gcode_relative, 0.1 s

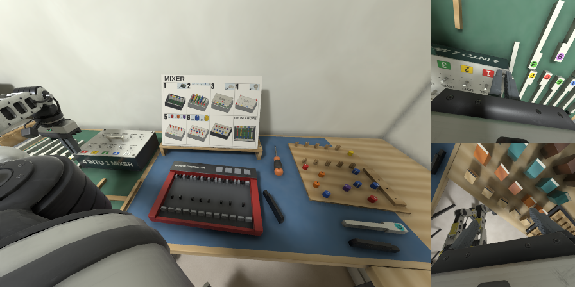R 294 -407 247, 0 0 -100, 0 -100 0, 110. L 83 762 98, 0 0 -100, -57 82 0, 8. Base. Head 40 37. Camera 106 56 460, 61 51 -61, 64 -77 0

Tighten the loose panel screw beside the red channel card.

T2 G91 G1 X-0.2 Y0.6 Z0.0 A0.0 B-0.1 C-12.7 S0.0
